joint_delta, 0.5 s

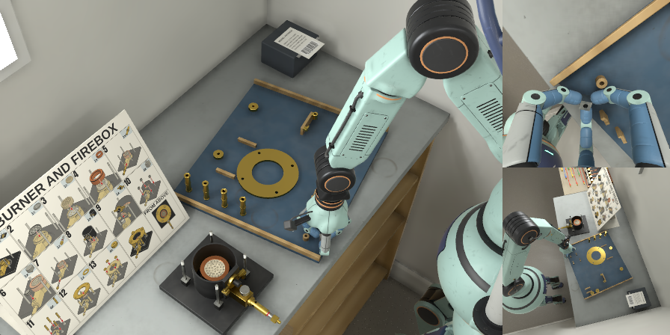R joints -32 30 130 -10 16 97, 303 198 11, 1 0 -100, 56 -83 0, 15, tips 0 -16 133, 14 8 133, -12 7 133. Torso joints 308. Base. Camera -48 901 1229, 39 -49 -78, -79 -61 0

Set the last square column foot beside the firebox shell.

R500500500500500500485t500506496i491494493m510494493
